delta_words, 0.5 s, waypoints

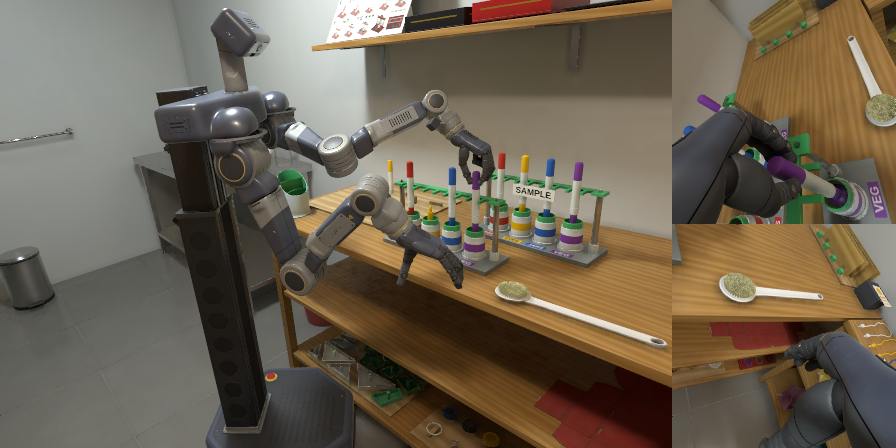R 158 471 843, 0 100 0, 100 0 -7, 96, tips 15 -12 123, 21 106 124, 4 106 125, -13 107 122, -28 104 102. L 354 353 1167, 3 100 -4, -87 4 49, 12, tips 15 -34 124, 23 -61 125, 5 -60 125, -10 -43 56, -22 -41 51. Base. Camera 602, -3 36 93, 100 9 0

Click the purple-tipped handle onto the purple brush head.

R right 1 away 1 tipaway 0 L left 1 up 10 tipleft 1 close 12t503474490i498514495m500512495r500500500l500500500 B500500500
